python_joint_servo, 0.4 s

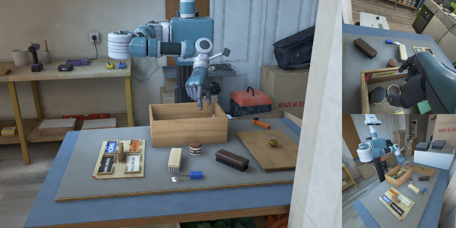R joints 91 20 -95 117 -132 98 -53, 504 57 153, 16 20 -97, 89 -46 6, 38, tips 15 10 124, 15 83 125, 7 44 72, -10 41 62, -22 40 57. Torso joints 712. Base. Camera 1640 -23 557, -93 -4 -36, -3 100 -2
arm.servo_j([1.584, 0.352, -1.650, 2.034, -2.306, 1.713, -0.928])
arm.gripper.move(0.038)
arm.move_thumb(0.015, 0.010, 0.124)
arm.move_index(0.015, 0.083, 0.125)
arm.move_middle(0.007, 0.044, 0.072)
arm.move_ring(-0.010, 0.041, 0.062)
arm.move_little(-0.022, 0.040, 0.057)
torso.move(0.712)
base.move(0.000, 0.000, 0.000)

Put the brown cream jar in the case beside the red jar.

arm.servo_j([1.616, 0.247, -1.667, 1.591, -2.218, 1.663, -1.154])
arm.move_index(0.015, 0.082, 0.125)
arm.move_middle(0.007, 0.044, 0.074)
arm.move_ring(-0.010, 0.041, 0.065)
arm.move_little(-0.021, 0.039, 0.059)
